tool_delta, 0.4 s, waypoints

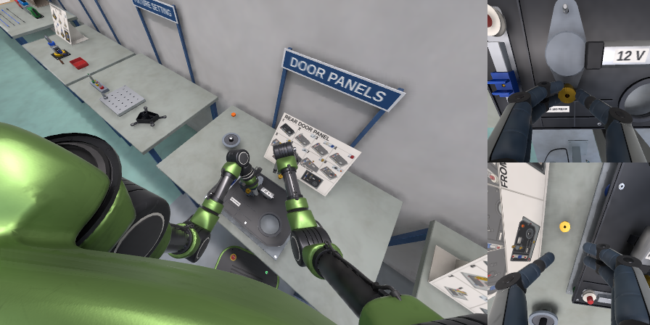R 186 798 472, 0 100 0, -37 0 -93, 43, tips 0 -30 145, 12 29 146, -12 29 146. L 24 823 343, 0 100 0, 70 0 -71, 17, tips 0 18 144, 12 -16 146, -12 -18 146. Base. Camera 929, 0 85 53, 100 0 0

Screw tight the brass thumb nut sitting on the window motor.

R499499500500500500501t500500500i500500500m500500500 L500499500500500470508t500503499i500495499m500495499 B500500500
